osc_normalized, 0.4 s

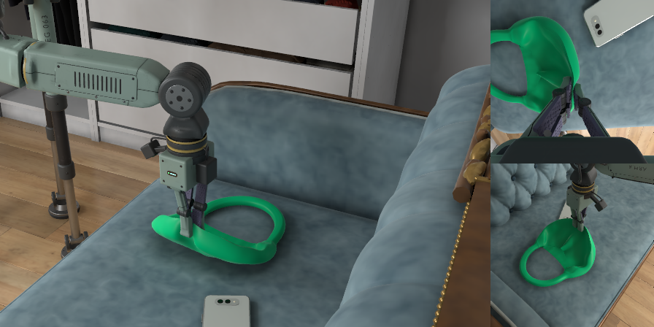R 799 295 91, 0 0 -100, 65 -76 0, 3. Camera 1656 62 698, -82 32 -48, 35 94 2

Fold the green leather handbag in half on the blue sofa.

[-0.159, 0.184, 0.189, 0.000, 0.000, 0.000, 0.91]
